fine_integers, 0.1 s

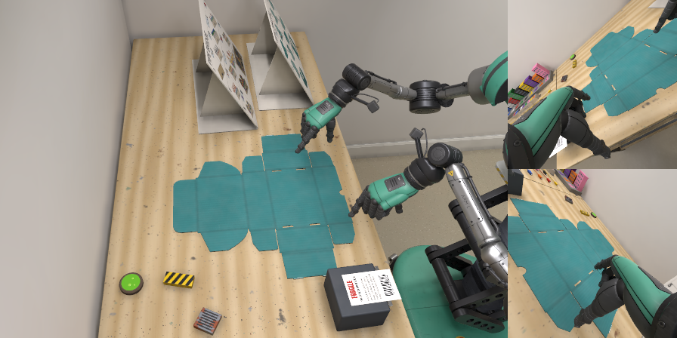R 585 -242 82, 12 4 -99, 90 42 12, 72, tips 15 -12 123, 15 106 124, 6 44 75, -10 40 66, -21 39 60. L 498 45 123, 0 0 -100, -100 0 0, 72, tips 15 12 123, 15 -106 124, 6 -44 75, -10 -40 66, -22 -39 60. Base. Camera 884 691 1001, -9 -68 -73, -99 11 2
58458,-24186,8227,16433,25867,1532,7190,1510,-1227,12299,1545,10554,12378,617,4371,7459,-1012,4008,6641,-2144,3930,5988,49769,4451,12272,22225,-22201,-5,7203,1515,1231,12299,1543,-10555,12377,621,-4389,7472,-1020,-4024,6646,-2163,-3889,5958,0,0,0

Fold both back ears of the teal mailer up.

58498,-24149,8206,16433,25873,1530,7162,1492,-1201,12307,1567,10563,12422,582,4320,7531,-1016,4021,6626,-2121,3933,5990,49814,4480,12250,22232,-22191,-4,7164,1511,1200,12309,1564,-10569,12420,570,-4316,7528,-1021,-4057,6617,-2142,-3886,5951,2322,-5330,555
